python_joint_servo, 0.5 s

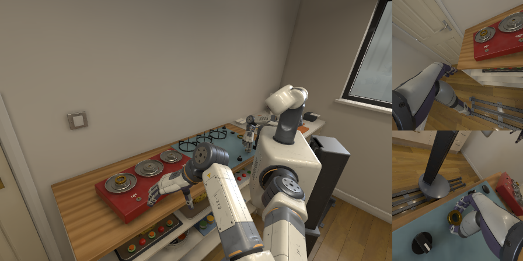R joints 84 127 -108 91 125 -89 -127, 106 -598 29, 0 0 -100, 11 99 0, 38, tips 15 19 124, 24 73 125, 6 72 126, -10 41 57, -22 41 52. L joints 104 82 -69 136 87 -91 53, 399 300 292, 0 0 -100, -100 0 0, 96, tips 15 12 123, 21 -106 124, 4 -106 125, -13 -107 122, -28 -104 102. Torso joints 693. Base. Camera 255 729 754, 18 -89 -42, -97 -22 6
right.servo_j([1.473, 2.208, -1.883, 1.587, 2.173, -1.545, -2.221])
right.gripper.move(0.038)
right.move_thumb(0.015, 0.019, 0.124)
right.move_index(0.024, 0.073, 0.125)
right.move_middle(0.006, 0.072, 0.126)
right.move_ring(-0.010, 0.041, 0.057)
right.move_little(-0.022, 0.041, 0.052)
left.servo_j([1.823, 1.432, -1.206, 2.367, 1.515, -1.592, 0.927])
left.gripper.move(0.096)
left.move_thumb(0.015, 0.012, 0.123)
left.move_index(0.021, -0.106, 0.124)
left.move_middle(0.004, -0.106, 0.125)
left.move_ring(-0.013, -0.107, 0.122)
left.move_little(-0.028, -0.104, 0.102)
torso.move(0.693)
base.move(0.000, 0.000, 0.000)

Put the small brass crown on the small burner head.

right.servo_j([1.456, 2.176, -1.793, 1.844, 2.220, -1.291, -1.737])
right.gripper.move(0.021)
right.move_thumb(0.017, 0.043, 0.118)
right.move_index(0.023, 0.060, 0.122)
right.move_middle(0.006, 0.060, 0.121)
right.move_ring(-0.010, 0.043, 0.056)
right.move_little(-0.022, 0.042, 0.051)
